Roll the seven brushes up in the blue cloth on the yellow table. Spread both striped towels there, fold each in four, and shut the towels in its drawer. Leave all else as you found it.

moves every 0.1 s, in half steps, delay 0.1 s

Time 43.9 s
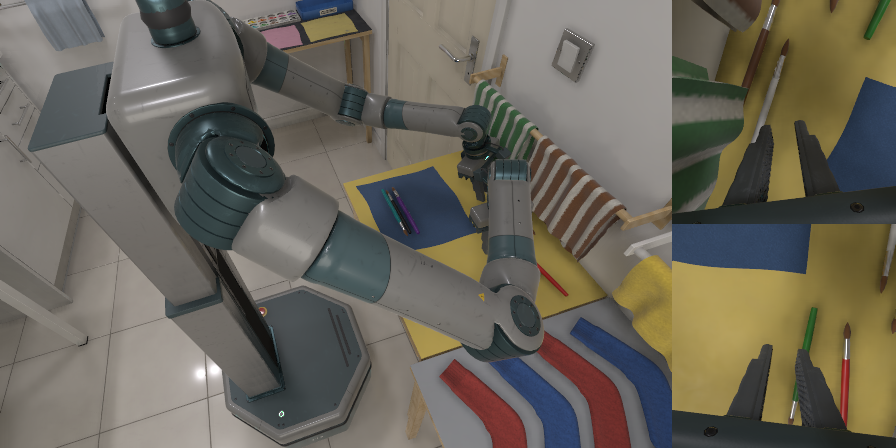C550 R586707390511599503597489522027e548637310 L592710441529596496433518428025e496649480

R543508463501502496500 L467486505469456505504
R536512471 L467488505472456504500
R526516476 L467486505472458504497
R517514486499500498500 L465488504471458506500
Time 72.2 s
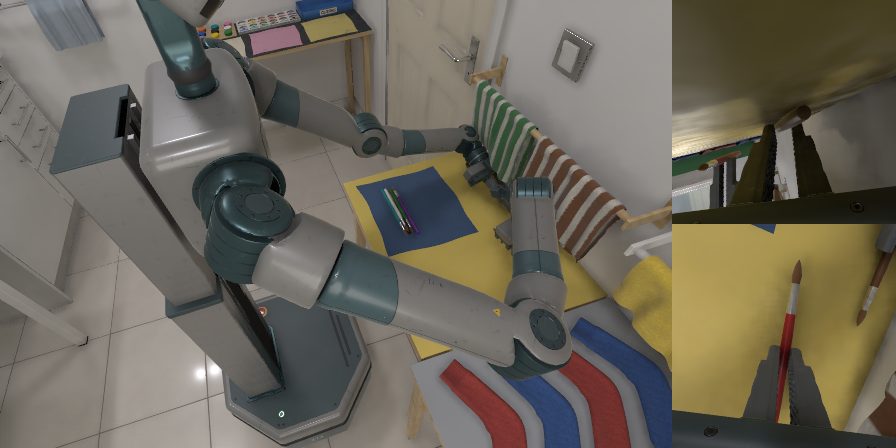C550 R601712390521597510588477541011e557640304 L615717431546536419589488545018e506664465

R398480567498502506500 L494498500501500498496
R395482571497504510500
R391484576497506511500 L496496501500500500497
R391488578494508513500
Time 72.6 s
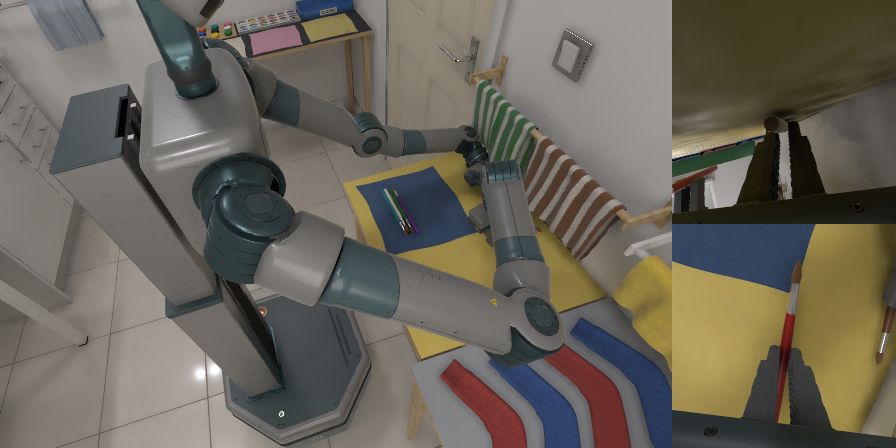C550 R586709400519598509589479540011e557642311 L615717431546536419589488544011e506664464

R390490580494508513500
R390492580494508513500
R390494580496508513500
R393496578496508513500e491518593 L494496498
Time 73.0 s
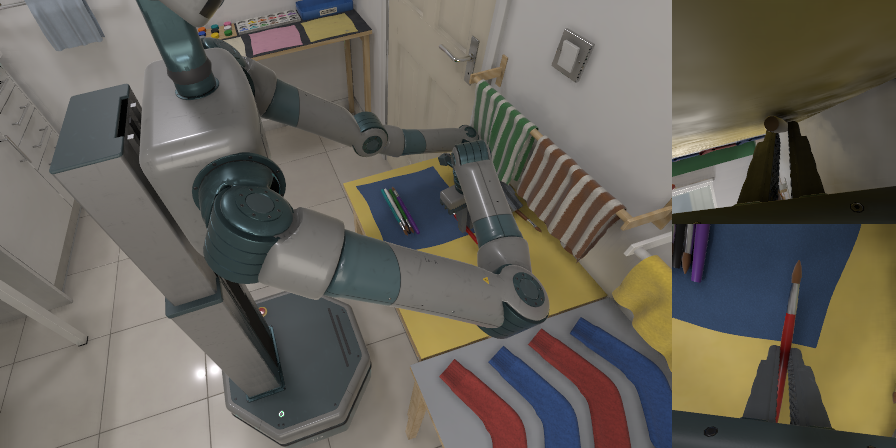C550 R570708412513599506592486536011e557645324 L615717431546536419589488544011e507664465

R395498577496508513500
R401502572494508513500
R404504569495508511500
R409508565497506511500
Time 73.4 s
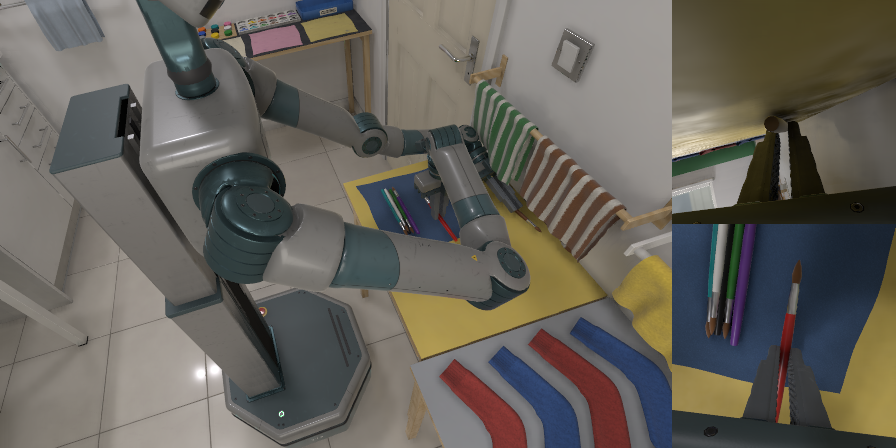C550 R553708424506600503594494532011e555648338 L615717431546536419589488545011e506665465

R415510560497506510500
R425516555
R433520549
R446526540
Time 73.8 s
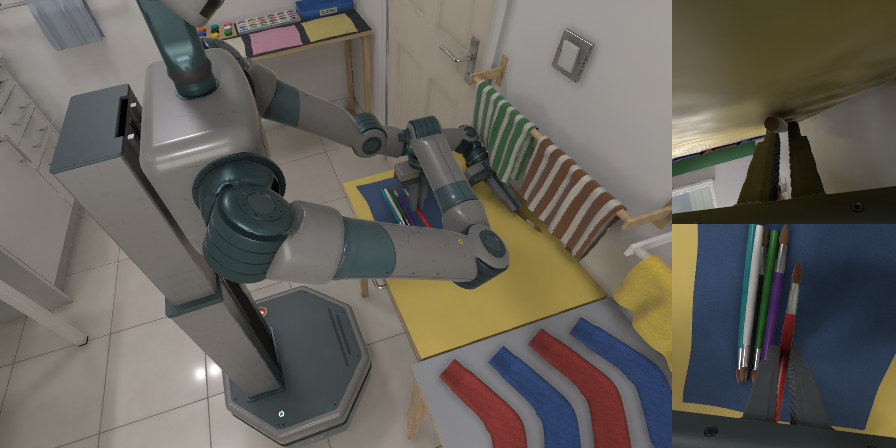C550 R540710434500600500596499529011e551652350 L615717431546536419589488544011e506665464

R460530530
R473524519
hold
hold
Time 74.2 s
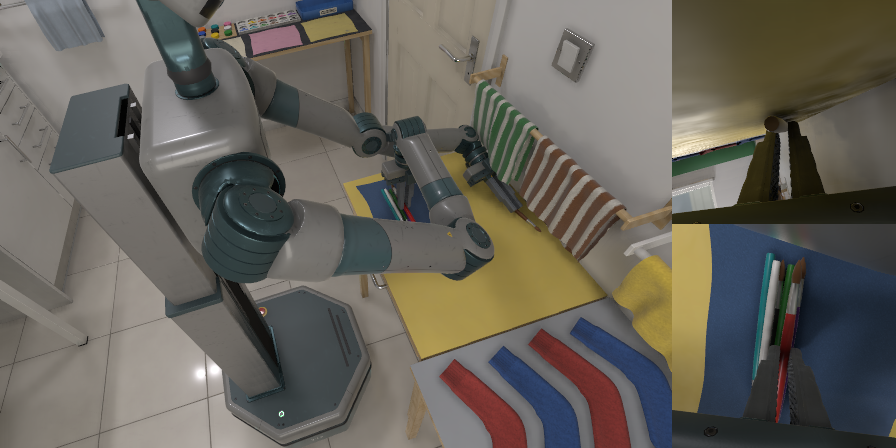C550 R533714439500600500596500529011e547655356 L615717431546536419589488544011e506665465

hold
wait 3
R499498498
R499498496 L495496496
hold
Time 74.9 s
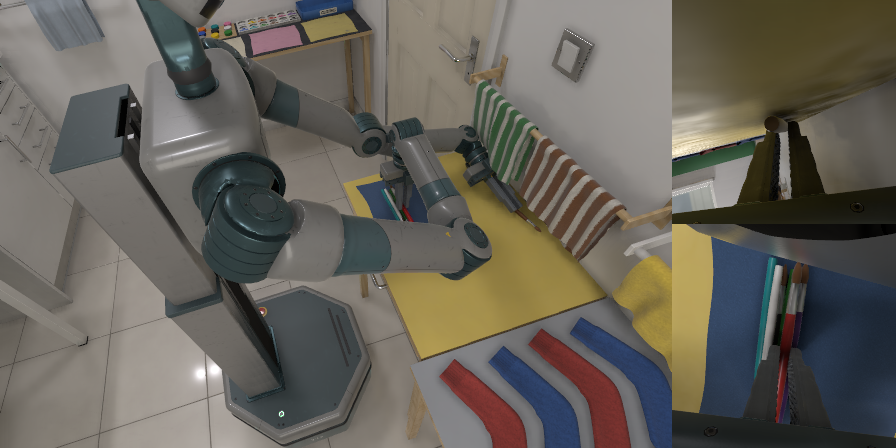C550 R532715440500600500596500529011e547655357 L615717431546536419589488544011e506665465

L495496496
hold
hold
R500500500 L486494498
R502502501500500500505 L474490496
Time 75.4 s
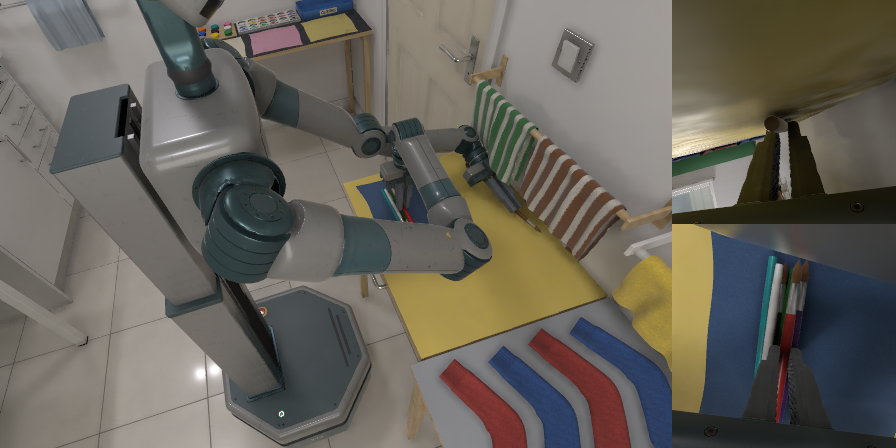C550 R532715440500600500596500529011e547656356 L615717431546536419589488544011e506665464

L459490496
L449488497
L440490499
L433490501
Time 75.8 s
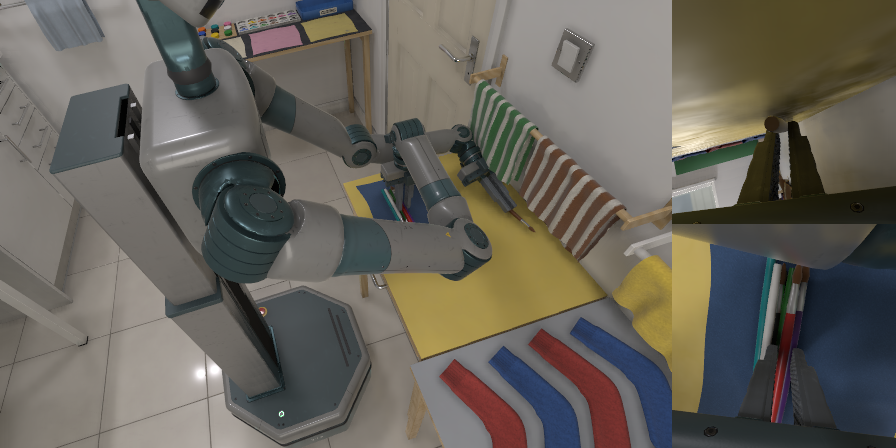C550 R533715440500600500596500529016e547656357 L609716431546536419589488545011e499673463

L429492501
R499498498 L429492501
R499486496 L430492502
R498474491500502500500 L437492502
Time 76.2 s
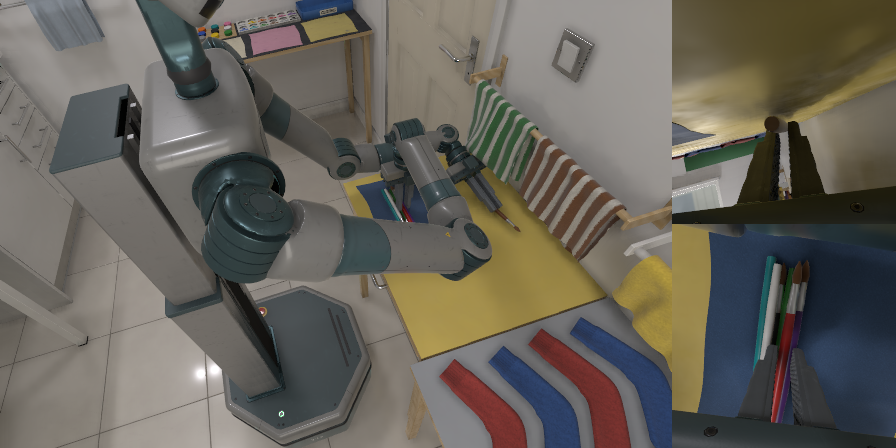C550 R533715440500600500596500529016e547656357 L599715431546537419589488545011e487683462

R498466485500508500500 L443494502
R496466478500514500500 L452494500
R495470469500526500500e515486477 L454494499498502499500
R494476465500538500500e521478471 L454490501498504501500
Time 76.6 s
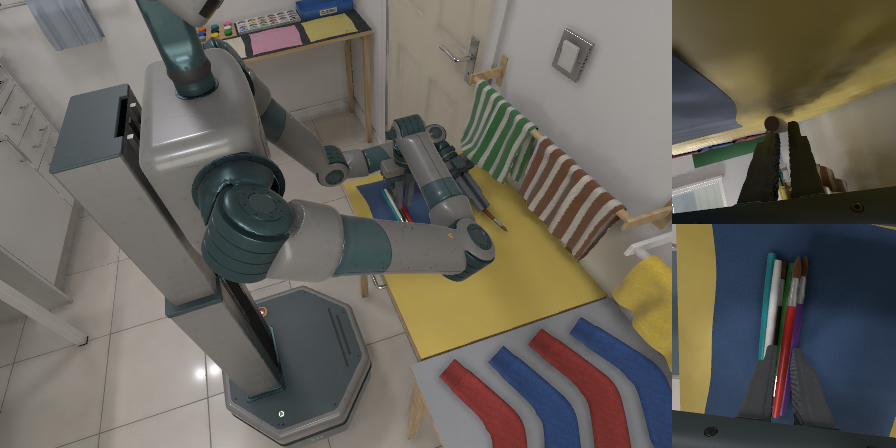C550 R532711438500600500597500525016e548655355 L590714432546536419589488545011e478689462

R495482461500546500500e527470466 L448488501497506503500
R494486458500550500506e525472466 L441486503499508504500
R492490456499550502500e517484463 L430484504498510506500
R492492456499550502505e509498463 L420480507498510506500
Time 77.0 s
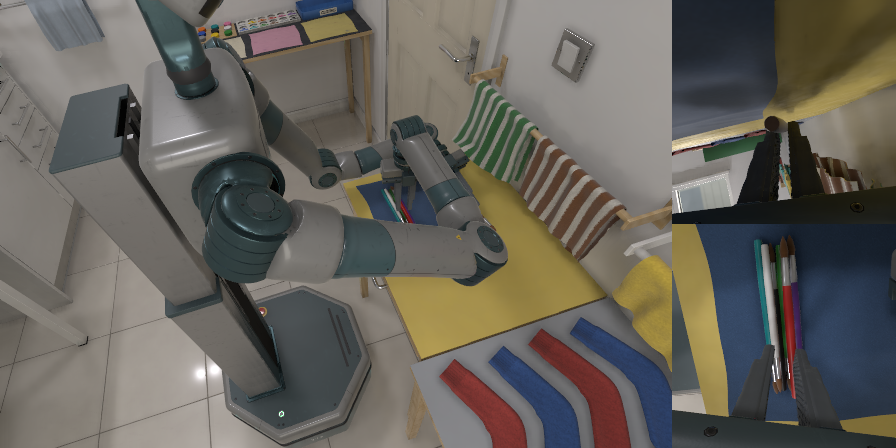C550 R532708432500600500600500501022e551651351 L582713432543536417590490542011e473692462

R492494456499550502500e509498463 L412480509496512505500
R492496456500550500505e512492462 L407478510496512507500
R492496456500550500500e510494461 L403478510496512507500
R492496456500550500505e505500462 L400476512498512508500
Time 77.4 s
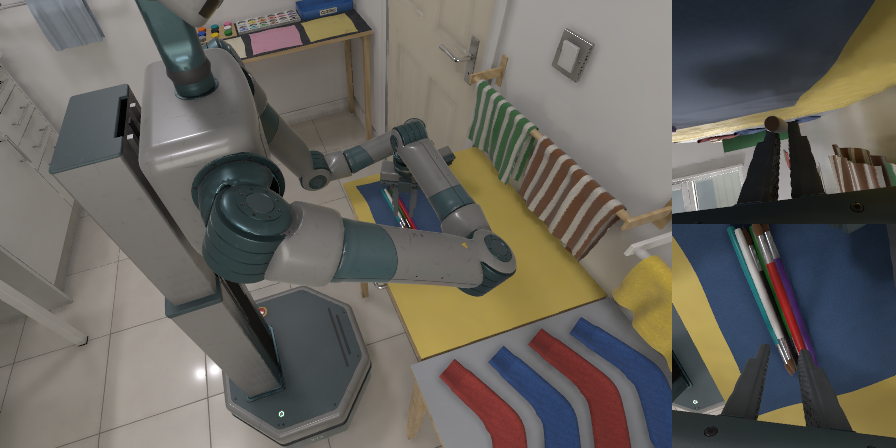C550 R531707425500600500597500474032e553650345 L569710433537536415592493538011e465695465

R492498456500552500500e507496462 L397476511496514507500
R494498457500552500505e510490461 L396480512496514507500
R494498457500550500500e507492462 L396482512496512507500
R494498457499550502500e501502461 L400486514498510506500
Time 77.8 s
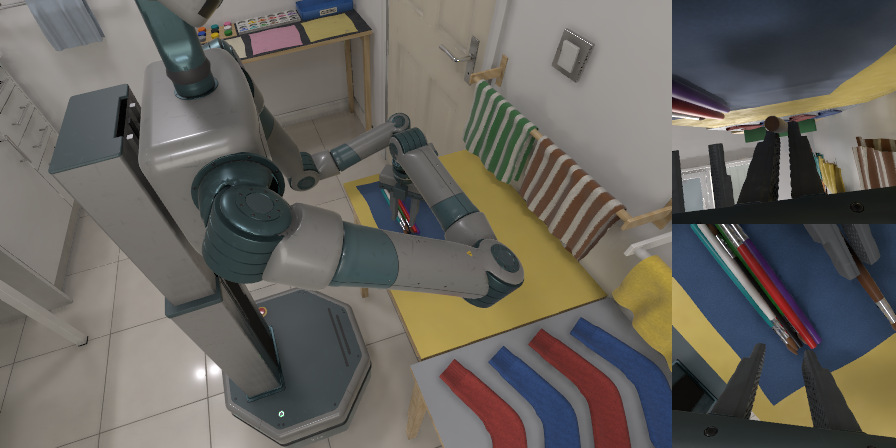C550 R530707419500600501586500449042e554649339 L554707435531536412595497532011e455698468

R492498456499550502500e497510461 L404490513
R492498456499550502500e501502461 L409496512
R492498456500550500500e506492460 L417504511
R494498457500550500500e506492460 L428512510e433504520
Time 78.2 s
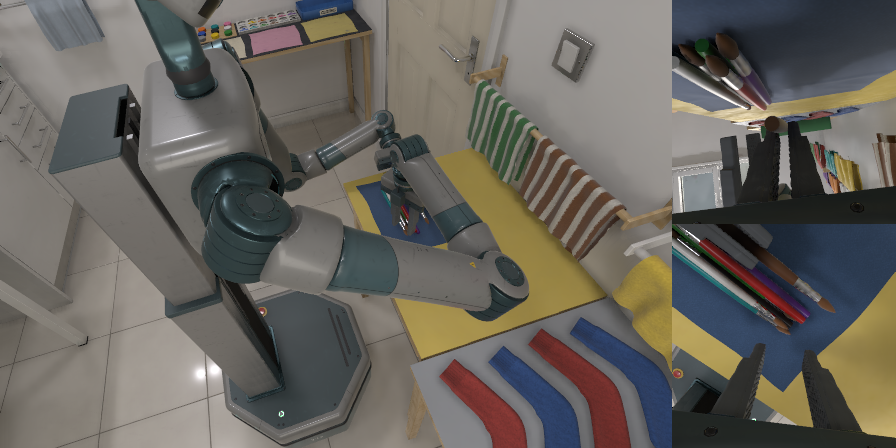C550 R529707412500600500569501427042e555650332 L539706437527537411596500529011e444700470

R492498456500550500500 L446522507e441498530
R492496456500552500500 L461530505e455496530
R492494456500552500500 L479524502
R494494458500548500500e496502463
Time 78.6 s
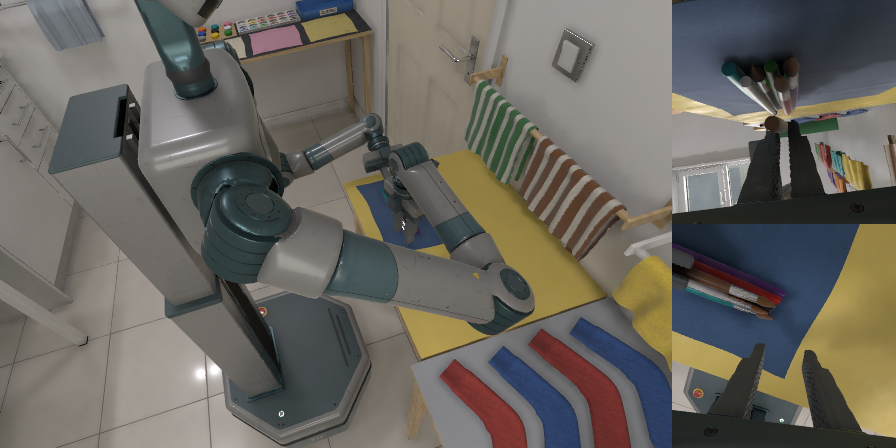C550 R528707405500600501546501411042e555650326 L531709439527537411596500529011e434700473

R497494468498534499500e502494473
Re504490487
hold
R499498498500504500500
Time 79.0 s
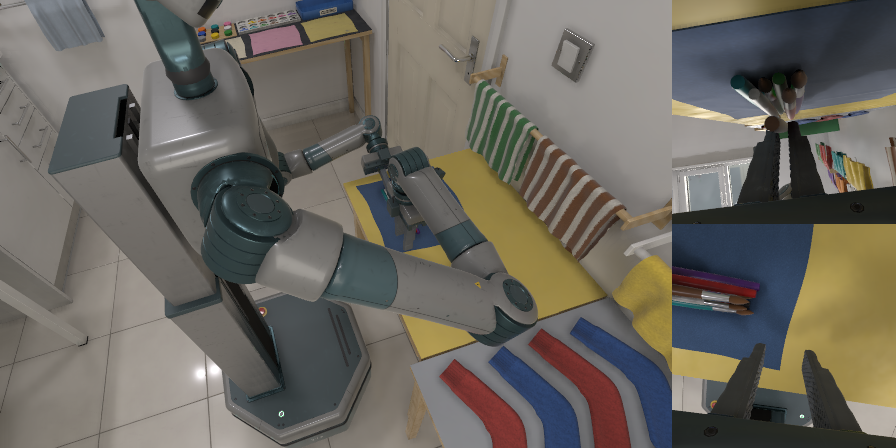C550 R528706401500600500530500405042e555650321 L530711439527536411596500528011e432700474

hold
hold
hold
hold
